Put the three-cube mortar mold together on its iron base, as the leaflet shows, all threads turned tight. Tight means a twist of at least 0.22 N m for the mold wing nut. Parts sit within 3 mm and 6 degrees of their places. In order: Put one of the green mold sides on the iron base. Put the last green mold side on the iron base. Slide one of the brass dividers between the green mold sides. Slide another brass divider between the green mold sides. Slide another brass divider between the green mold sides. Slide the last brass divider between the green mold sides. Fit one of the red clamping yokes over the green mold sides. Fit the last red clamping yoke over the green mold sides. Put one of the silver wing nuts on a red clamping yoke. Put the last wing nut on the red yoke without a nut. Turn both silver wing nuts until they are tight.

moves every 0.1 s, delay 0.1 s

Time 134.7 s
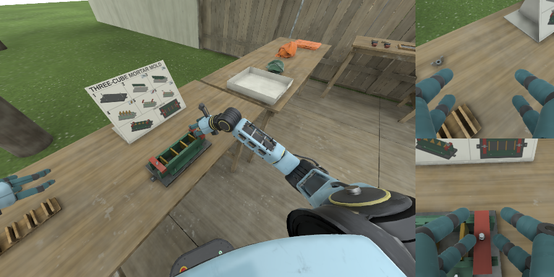C549 R492611370443563552567500574035t519475631i519526631m481518630r481481629e582600297 L361603297482562576597499524065t519539631i519458632m481457632r481540631e384538186

R561479489500509500500m500506501r500495501e549482481 L434525506504496502500t500488500i500511500m500510500r500488500
R565482488500510500500i500499500m500505501 L433525506504496502500t500488500i500511500m500511500r500488500
R567483488499511500500r500498501 L432525506503496502500t500488500i500512500m500512500r500488500
R567484488499511499500 L431525506503497502500i500513500m500513500r500488500
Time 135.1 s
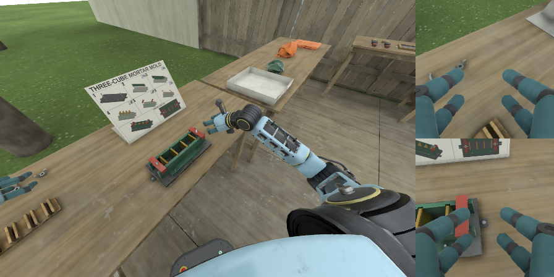C549 R511605367448563558575500567034t519475631i519525631m481524631r481476630e597594290 L340611299478559578596499527038t519525631i519471632m481469632r481527631e380549192

R567484488499511499500 L432525506503497502500t500494500i500508500m500513500r500494500
R566484487499511499500 L435524506504497502500i500507499m500507499r500495499
R565484488500511499500 L441523506504497502500t500498499r500497499
R563484488500510499500 L452520504503497501500t500494498i500509497m500507497r500491497
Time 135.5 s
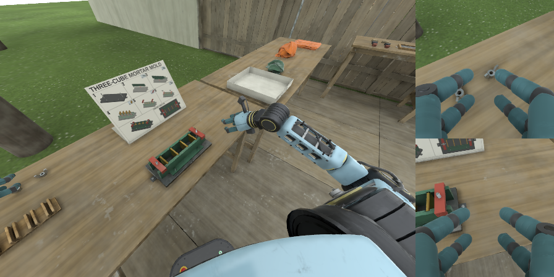C549 R531600364455563563582501558034t519475631i519525631m481525631r481475631e610586279 L320618302476556579596500529022t519519631i519480631m481480631r481519631e379564201

R559485489500510499500 L464516503t500499500i500502500m500502500r500499500
R551488491499508499500 L478510502501498501500
R540492493499507499500
R526496496
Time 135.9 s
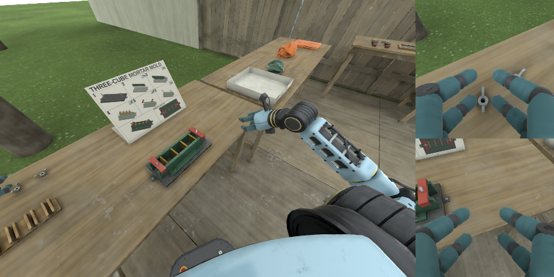C549 R547596361461564566586500550034t519475631i519525631m481525631r481475631e613587268 L311622303474555580595500531018t519517631i519483631m481482631r481517631e380572209

Li500499500
L500500500
R503500499
hold
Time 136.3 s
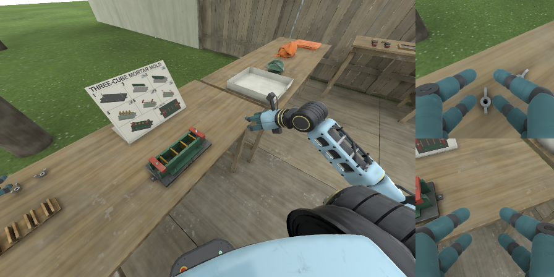C549 R551595360463564567588500548034t519475631i519525631m481525631r481475631e613588266 L310622303473555579595500532019t519518631i519482631m481482631r481518631e380572210

R501500499
L501500499
L502504498
L503510497
L503517496501499500500
L503522496
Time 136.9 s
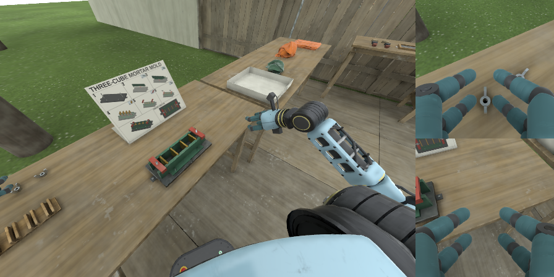C549 R551595360463564567588500548034t519475631i519525631m481525631r481475631e613588266 L311623302473554580595500532019t519518631i519482631m481482631r481518631e380573209

L503522497
L502519497
L501513498
hold
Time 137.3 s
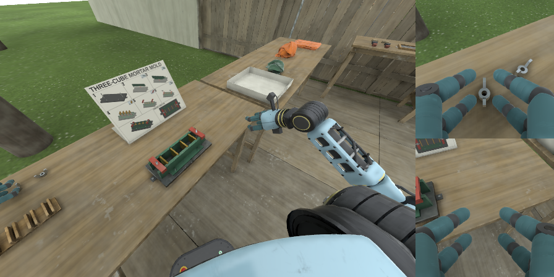C549 R551595360463564567588500548034t519475631i519525631m481525631r481475631e613588266 L311630302473554580595500532019t519518631i519482631m481482631r481518631e381577210

hold
hold
hold
Lm500507500r500495501
Lm500512496r500488496
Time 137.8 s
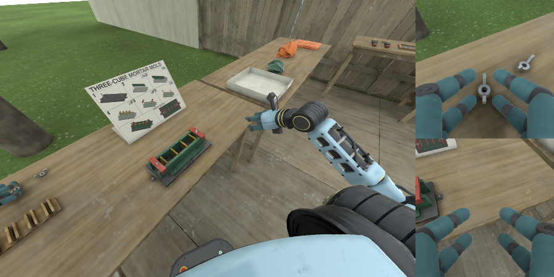C549 R551595360463564567588500548034t519475631i519525631m481525631r481475631e613588266 L311631301473554580595500532019t519518631i519482631m481482631r481518631e381577211

Lm500512496r500488496
Lm500512495r500488495
Lm500512494r500488494
hold
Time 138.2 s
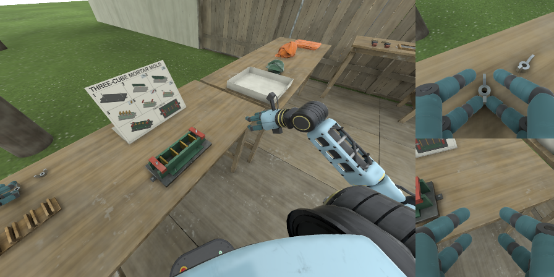C549 R551595360463564567588500548034t519475631i519525631m481525631r481475631e613588266 L311631301473554580595500532019t519518631i519482631m481492629r481508628e381577211

hold
hold
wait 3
L500499500
hold
